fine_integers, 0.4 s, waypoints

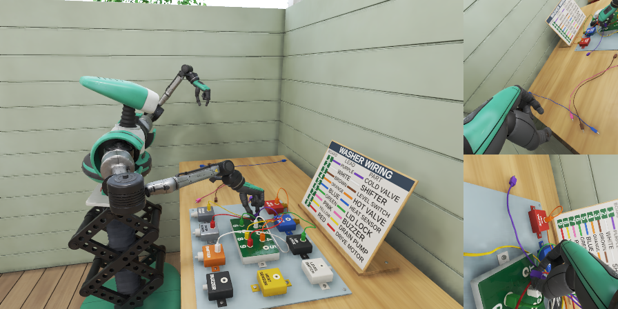R 543 -363 66, 17 -40 -90, 86 51 -6, 3, tips 16 34 125, 16 58 126, 7 45 63, -10 43 57, -22 41 52. L 423 386 380, 0 -1 -100, -85 52 0, 16, tips 15 -25 124, 16 -68 125, 7 -43 74, -10 -40 65, -21 -39 60. Base. Camera 298 -1207 594, 17 93 -32, 98 -18 0
54329,-36312,6619,13496,24077,-3791,269,1621,3373,12466,1575,5799,12563,674,4487,6329,-1005,4324,5668,-2224,4113,5171,42282,38636,37955,15304,-27369,92,1577,1519,-2509,12410,1552,-6829,12514,653,-4343,7385,-951,-4016,6547,-2137,-3894,5987,0,0,0

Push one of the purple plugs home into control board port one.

53830,-35577,6614,13500,24084,-3788,4,1690,4544,12111,1777,4719,12220,670,4490,6346,-1013,4330,5657,-2124,4213,5071,42287,38620,37961,15305,-27369,90,1545,1566,-2588,12445,1522,-6875,12511,646,-4340,7391,-953,-4024,6516,-2117,-3894,5996,3,0,-1
